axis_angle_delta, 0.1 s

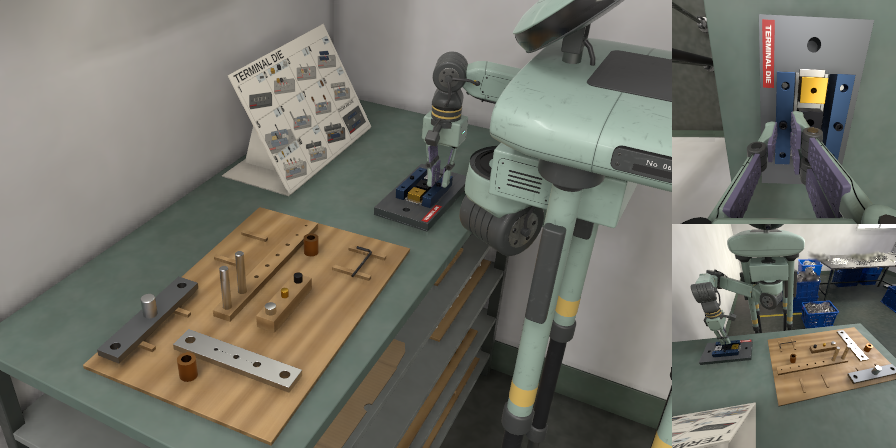R 447 -253 916, 0 1 -100, 100 3 0, 16. Base. Camera -77 1091 1707, 43 -72 -54, -86 -51 1

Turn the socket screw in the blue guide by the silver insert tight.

position: 0.3 0.0 0.0; rotation: 0.00 0.00 1.00 30.5
base: 0.0 0.0 0.0
